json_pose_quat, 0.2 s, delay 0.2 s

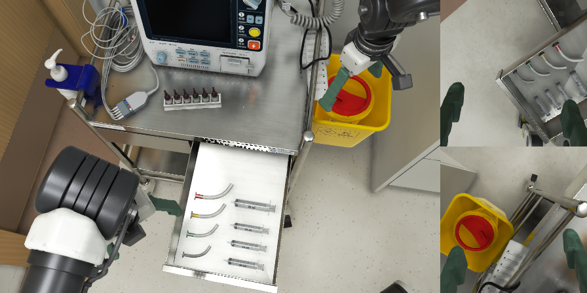R 628 -218 896, -1 0 -100, 0 100 0, 124. L 619 305 924, -1 0 -100, 0 -100 0, 124. Camera 420 206 1630, 33 -15 -93, -57 -82 -7
{"right": {"position": [0.628, -0.218, 0.896], "rotation": [0.003, 0.000, -1.000, 0.000], "gripper": 0.124}, "left": {"position": [0.619, 0.305, 0.924], "rotation": [0.001, 1.000, 0.000, -0.003], "gripper": 0.124}}

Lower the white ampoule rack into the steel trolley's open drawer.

{"right": {"position": [0.628, -0.218, 0.898], "rotation": [-0.001, 0.000, -1.000, -0.001]}, "left": {"position": [0.618, 0.305, 0.925], "rotation": [0.000, 1.000, 0.000, 0.001]}}
